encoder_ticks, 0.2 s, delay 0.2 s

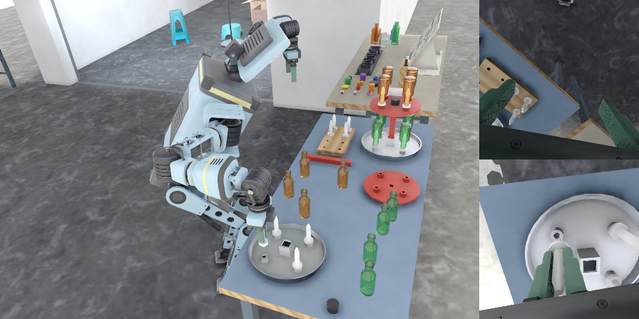R joints 110 133 -78 104 100 -90 -5, 137 -686 114, 1 1 -100, 40 91 1, 13. L joints 157 37 -86 109 -57 102 -103, 408 142 292, 0 0 -100, 0 100 0, 110. Torso joints 308. Base. Camera 70 -1599 995, 3 84 -54, 99 -10 -11
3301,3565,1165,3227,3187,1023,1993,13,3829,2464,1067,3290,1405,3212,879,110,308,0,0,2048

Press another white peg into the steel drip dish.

3302,3566,1156,3223,3182,1030,1987,0,3829,2463,1067,3290,1405,3212,880,110,308,0,0,2048
